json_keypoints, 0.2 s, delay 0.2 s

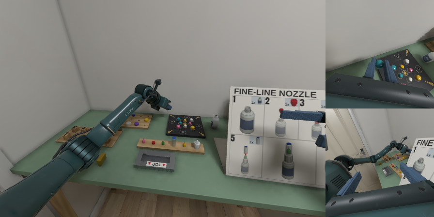R 388 -229 1062, 12 99 -7, 99 -12 -12, 110. L 727 116 906, 68 -38 -63, -49 -87 0, 23. Base. Camera 119 18 1213, 87 18 -46, 20 -98 0
{"right": {"points": [373.9, -347.8, 1070.4, 323.9, -220.8, 1069.5, 452.0, -237.1, 1054.5]}, "left": {"points": [645.3, 161.0, 981.0, 716.6, 96.9, 905.7, 737.5, 134.4, 905.9]}, "base": [0.0, 0.0, 0.000]}

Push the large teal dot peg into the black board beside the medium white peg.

{"right": {"points": [373.9, -348.0, 1070.3, 323.9, -221.0, 1069.4, 452.0, -237.2, 1054.5]}, "left": {"points": [666.3, 78.9, 964.9, 739.9, 19.7, 890.3, 750.8, 36.5, 890.4]}, "base": [-0.2, 0.1, 0.000]}
